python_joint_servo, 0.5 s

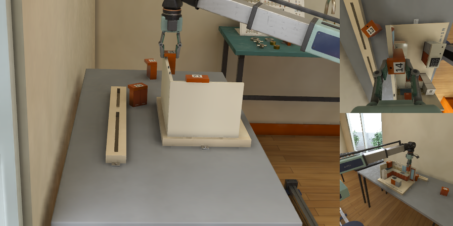R joints 25 102 164 164 0 -102 64, 750 -327 199, 0 0 -100, -100 -1 0, 40. Torso joints 662. Camera 895 1551 717, -8 -93 -37, -100 6 5
arm.servo_j([0.436, 1.775, 0.164, 0.164, -0.003, -1.773, 1.124])
arm.gripper.move(0.040)
torso.move(0.662)

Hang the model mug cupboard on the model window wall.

arm.servo_j([0.436, 1.767, 0.163, 0.163, -0.002, -1.765, 1.124])
arm.gripper.move(0.050)
